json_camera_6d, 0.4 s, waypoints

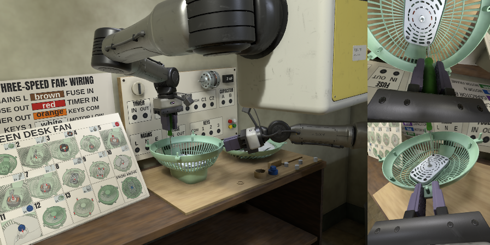R 154 76 1065, -93 28 25, 20 -21 96, 16. L -51 13 1112, 6 98 20, -79 17 -59, 19. Base. Camera 431, -6 -98 -20
{"right": {"position": [0.154, 0.076, 1.065], "rotation": [-0.317, -0.938, -0.140, 0.196, -0.209, 0.958], "gripper": 0.016}, "left": {"position": [-0.051, 0.013, 1.112], "rotation": [0.609, 0.127, -0.783, -0.791, 0.170, -0.588], "gripper": 0.019}, "base": [0.000, 0.000, 0.000]}

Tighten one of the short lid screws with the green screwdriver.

{"right": {"position": [0.155, 0.076, 1.064], "rotation": [-0.318, -0.938, -0.141, 0.193, -0.210, 0.958], "gripper": 0.009}, "left": {"position": [-0.050, 0.014, 1.113], "rotation": [0.997, -0.067, 0.046, 0.058, 0.198, -0.978], "gripper": 0.012}, "base": [0.000, 0.000, 0.000]}
